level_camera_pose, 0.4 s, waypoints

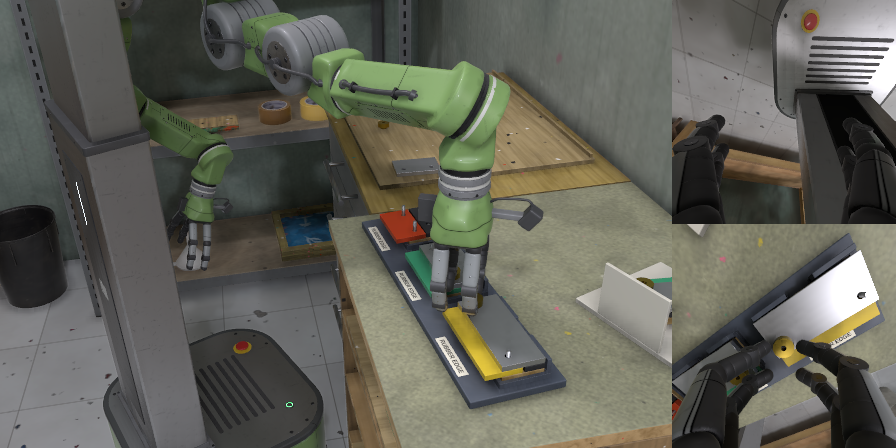R 129 541 741, 0 100 0, -31 0 -95, 27, tips 18 -22 147, 18 21 146, -18 21 147, -18 -21 147. L -410 913 1470, -36 91 -22, 53 0 -85, 126, tips 18 74 147, 18 -74 147, -18 -74 147, -18 74 147. Base. Camera 1465, -3 50 86, 100 5 0
R532635435500600500469500405027t500500500i500500500m500500500r500500500 L397728617464591478553500415126t500500500i500500500m500500500r500500500 B500500500

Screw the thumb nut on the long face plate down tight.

R533635436500600500465500406006t500504500i500496500m500491500r500508500
